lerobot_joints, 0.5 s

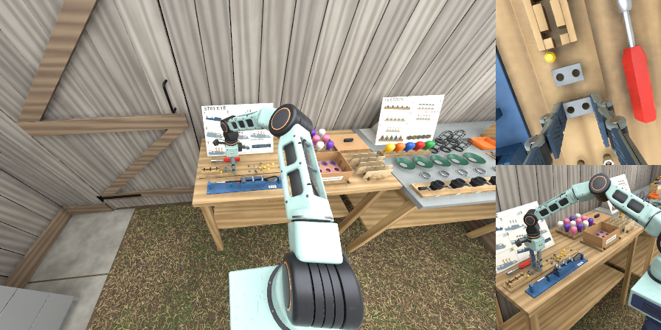R joints 10 69 42 68 -46 59 127, 643 134 34, 0 1 -100, 100 -2 0, 35. Torso joints 438. Base. Camera -1 126 725, 68 -8 -73, -12 -99 0
{"j1.pos": 9.6, "j2.pos": 68.9, "j3.pos": 42.2, "j4.pos": 67.6, "j5.pos": -46.0, "j6.pos": 59.4, "j7.pos": 127.0, "grip.pos": 26, "t1.pos": 438.3, "forward.pos": 0.0, "left.pos": 0.0, "turn_left.pos": 0.0}

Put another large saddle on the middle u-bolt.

{"j1.pos": 11.6, "j2.pos": 65.0, "j3.pos": 42.7, "j4.pos": 71.6, "j5.pos": -44.7, "j6.pos": 59.6, "j7.pos": 127.0, "grip.pos": 0, "t1.pos": 438.3, "forward.pos": 0.0, "left.pos": 0.0, "turn_left.pos": 0.0}
